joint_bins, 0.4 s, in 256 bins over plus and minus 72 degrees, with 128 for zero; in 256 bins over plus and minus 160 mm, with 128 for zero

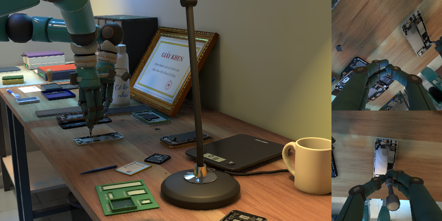R joints 130 49 -109 97 106 -63 151, 516 -83 66, 1 0 -100, 12 -99 0, 3, tips 0 -9 145, 12 8 146, -12 13 145. L joints 108 31 -73 51 -78 94 -95, 580 46 54, -29 -12 -95, -70 -65 29, 0, tips 0 6 145, 12 -4 146, -12 -3 146. Torso joints 382. Base. Camera 172 -1256 391, 43 87 -25, 90 -45 -2

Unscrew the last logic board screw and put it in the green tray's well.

127 128 128 128 127 129 129 0 128 123 131 128 132 130 128 131 130 128 128 128 128 128 128 128 0 128 128 128 128 128 128 128 128 128 128 128 128 128
